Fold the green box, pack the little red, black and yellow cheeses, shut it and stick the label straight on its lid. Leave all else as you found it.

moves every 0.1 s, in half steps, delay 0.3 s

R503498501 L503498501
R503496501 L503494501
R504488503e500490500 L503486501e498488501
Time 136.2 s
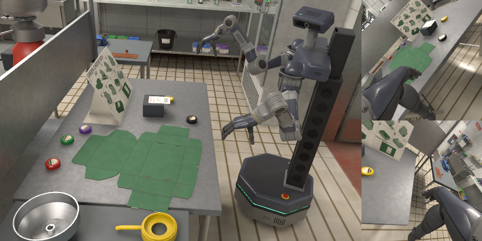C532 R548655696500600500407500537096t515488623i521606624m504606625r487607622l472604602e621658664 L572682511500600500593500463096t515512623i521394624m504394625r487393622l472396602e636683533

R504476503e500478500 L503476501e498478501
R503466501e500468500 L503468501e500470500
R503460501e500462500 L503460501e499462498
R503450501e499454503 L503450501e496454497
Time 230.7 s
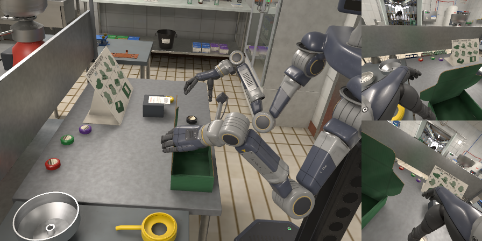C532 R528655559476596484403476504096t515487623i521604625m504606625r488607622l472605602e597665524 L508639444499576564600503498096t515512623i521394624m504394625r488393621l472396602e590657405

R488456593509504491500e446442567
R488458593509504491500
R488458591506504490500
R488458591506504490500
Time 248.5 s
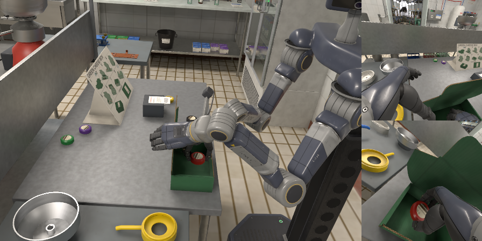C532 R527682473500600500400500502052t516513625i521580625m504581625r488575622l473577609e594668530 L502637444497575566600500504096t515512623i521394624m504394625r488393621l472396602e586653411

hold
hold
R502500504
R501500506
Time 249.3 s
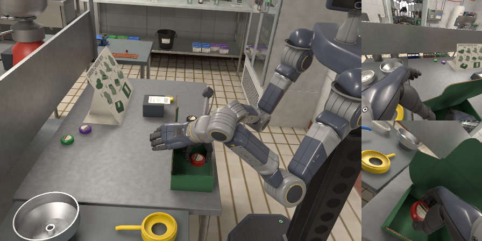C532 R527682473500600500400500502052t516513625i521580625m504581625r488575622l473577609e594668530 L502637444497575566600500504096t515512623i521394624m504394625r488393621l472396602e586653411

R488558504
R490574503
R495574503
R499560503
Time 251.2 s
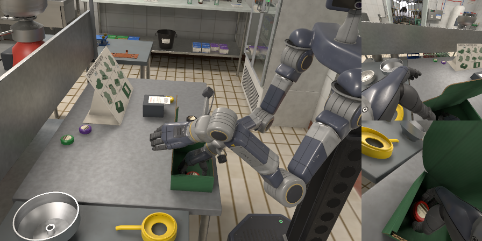C532 R524706473500600500400500502059t515510625i521584625m504584625r488579622l473581609e599672534 L502637444497575566600500504096t515512623i521394624m504394625r488393621l472396602e586653411

hold
R501494502l500501500
R501466502
R504432503
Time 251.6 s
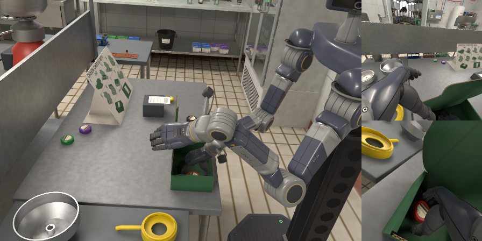C532 R524706473500600500400500502073t515503625i521591626m504591625r488591622l473590608e599672534 L502637444497575566600500504096t515512623i521394624m504394625r488393621l472396602e586653411

R508412503l500501500
R513408512
R517428543l500501500
R518454576l500501500
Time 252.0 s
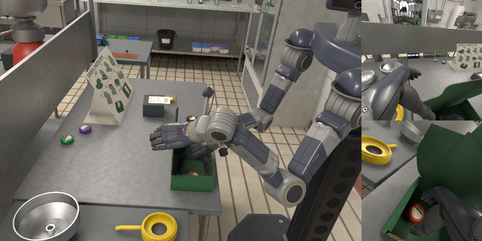C532 R525696474500600500400500502073t515502625i521591625m504591625r488591622l473591608e598671533 L502637444497575566600500504096t515512623i521394624m504394625r488393621l472396602e586653411

R520480597
R519494605
R518500603
R518502603t500501500
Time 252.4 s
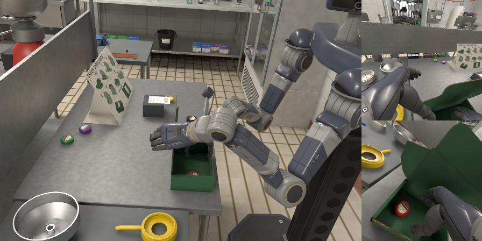C532 R528682488500600500400500502074t515502625i521591625m504591625r488591622l473592608e600672537 L502637444497575567600500504096t515512623i521394624m504394625r488393621l472396602e586653411

R516502604
R513500603
R511504602
R509508603
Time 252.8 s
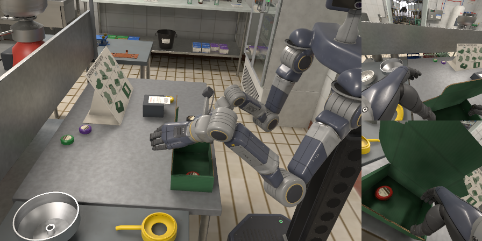C532 R532682508500600499400500502073t515503625i521591625m504591625r488591622l473593608e608676544 L502637444497575566600500504096t515512623i521394624m504394625r488393621l472396602e586653411

R503512604
R497516602
R492518600
R488520602
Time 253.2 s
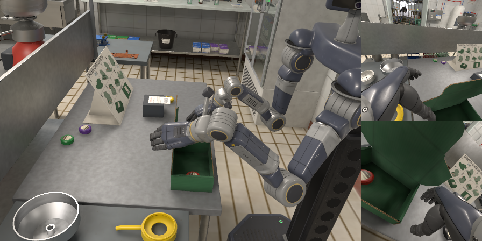C532 R533684531500600500400500502073t515503625i521591625m504591625r488591622l473593608e618678549 L502637444497575566600500504096t515512623i521394624m504394625r488393621l472396602e586653411

R488522600
R488522600
R488522600
R489522599
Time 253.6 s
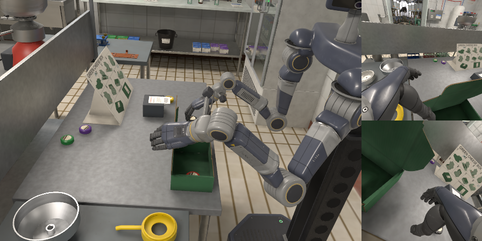C532 R530689556500600500400500502073t515503625i521591625m504591625r488591622l473593608e621678550 L502637444497575566600500504096t515512623i521394624m504394625r488393621l472396602e586653411

R489522599
R488520593
R495512556
R500504518
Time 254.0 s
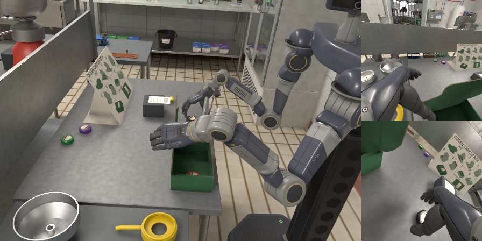C532 R527694578500600499400500502073t515503625i521591625m504591625r488591622l473593608e615678552 L502637444497575566600500504096t515512623i521394624m504394625r488393621l472396602e586653411

hold
hold
hold
hold
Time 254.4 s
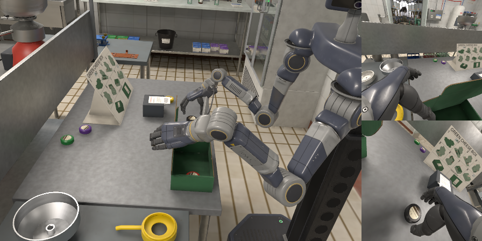C532 R526696586500600500400500502073t515503625i521591625m504591625r488591622l473593608e612677553 L502637444497575566600500504096t515512623i521394624m504394625r488393621l472396602e586653411

hold
R501498497
hold
hold
hold
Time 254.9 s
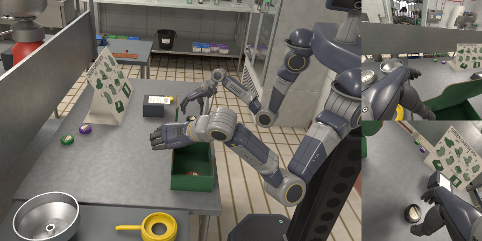C532 R526696585500600500400500502073t515503625i521591625m504591625r488591622l473593608e612677553 L502637444497575566600500504096t515512623i521394624m504394625r488393621l472396602e586653411

R502518499t500504500i500496500m500495500r500495500l500492501
R502536499
R502536499i500496500m500495500l500493501
R503528501t500503500i500495500m500495500r500495500l500494500
